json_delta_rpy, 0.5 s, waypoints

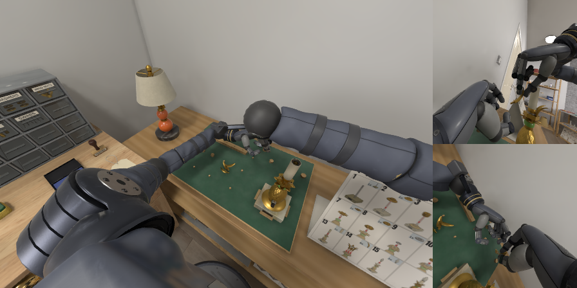R 490 139 251, 19 -28 -94, 91 42 6, 0, tips 15 37 124, 16 53 126, 6 44 71, -10 40 64, -22 39 58. L 517 150 198, -35 -91 -25, -68 42 -60, 12, tips 18 -28 106, 17 -66 108, 7 -43 74, -10 -40 66, -21 -39 59. Base. Camera 113 51 613, 55 44 -71, 63 -78 0

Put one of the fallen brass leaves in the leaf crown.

{"right": {"position": {"x": 43.2, "y": -39.9, "z": 35.3}, "rotation": {"roll": 6.7, "pitch": 20.4, "yaw": -26.2}, "thumb": {"thumb_x": 0.0, "thumb_y": 2.5, "thumb_z": -0.7}, "index": {"index_x": 0.8, "index_y": -2.8, "index_z": -1.0}, "middle": {"middle_x": 0.0, "middle_y": 0.0, "middle_z": 0.4}, "ring": {"ring_x": 0.0, "ring_y": 0.1, "ring_z": 0.4}, "little": {"little_x": 0.2, "little_y": 0.0, "little_z": 0.4}}, "left": {"position": {"x": 0.1, "y": 0.1, "z": -0.1}, "thumb": {"thumb_x": -0.1, "thumb_y": 0.1, "thumb_z": 0.0}, "index": {"index_x": 0.6, "index_y": 0.0, "index_z": 0.0}, "middle": {"middle_x": 0.0, "middle_y": -0.1, "middle_z": -0.6}, "ring": {"ring_x": 0.0, "ring_y": -0.2, "ring_z": -0.4}, "little": {"little_x": 0.5, "little_y": 0.0, "little_z": -0.3}}}
